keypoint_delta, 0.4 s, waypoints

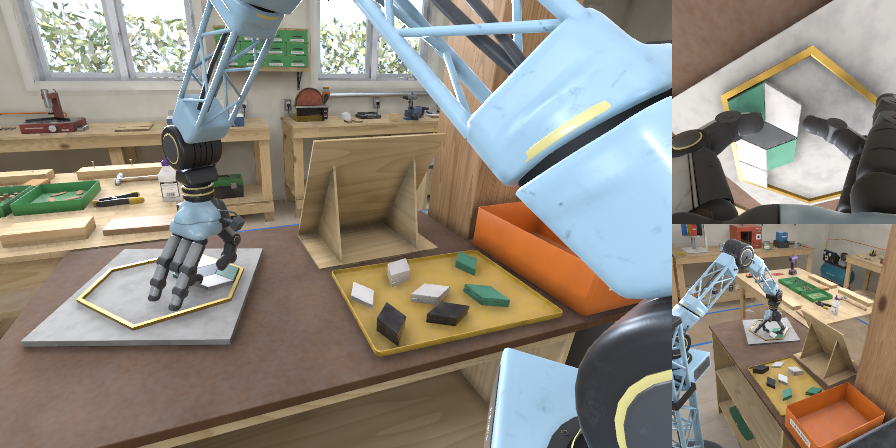R -270 409 676, -1 100 0, -48 0 -88, 45, tips 0 -36 158, 30 114 166, 0 32 161, -30 113 166. Base. Camera 1329, 0 39 92, 100 -1 0

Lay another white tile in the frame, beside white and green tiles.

R629491462508500501493500500t500499500i500510491m500501500r500511491 B500500500
